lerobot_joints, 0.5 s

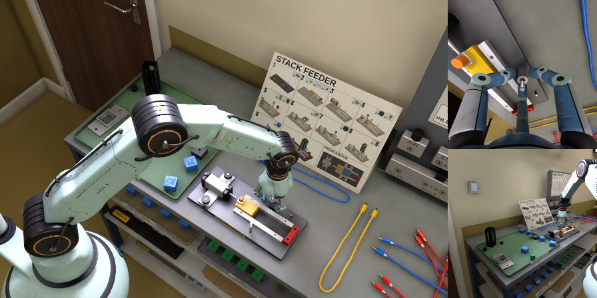R joints 37 41 84 5 50 21, 457 -346 947, 1 1 -100, 48 -88 0, 25, tips 0 -21 146, 18 10 147, -18 10 146. Torso joints 310. Base. Camera -181 -621 2104, 49 35 -80, 57 -82 -1
{"j1.pos": 36.9, "j2.pos": 41.5, "j3.pos": 84.5, "j4.pos": 4.8, "j5.pos": 49.9, "j6.pos": 21.4, "grip.pos": 18, "thumb_x.pos": 0.0, "thumb_y.pos": -21.0, "thumb_z.pos": 146.2, "index_x.pos": 17.9, "index_y.pos": 10.3, "index_z.pos": 146.5, "middle_x.pos": -17.6, "middle_y.pos": 10.4, "middle_z.pos": 146.2, "t1.pos": 309.7, "forward.pos": 0.0, "left.pos": 0.0, "turn_left.pos": 0.0}

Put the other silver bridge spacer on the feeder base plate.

{"j1.pos": 27.4, "j2.pos": 31.6, "j3.pos": 92.7, "j4.pos": 3.9, "j5.pos": 50.8, "j6.pos": 8.4, "grip.pos": 19, "thumb_x.pos": 0.0, "thumb_y.pos": -21.5, "thumb_z.pos": 146.2, "index_x.pos": 18.4, "index_y.pos": 10.8, "index_z.pos": 146.5, "middle_x.pos": -18.6, "middle_y.pos": 11.4, "middle_z.pos": 146.2, "t1.pos": 309.8, "forward.pos": 0.0, "left.pos": 0.0, "turn_left.pos": 0.0}
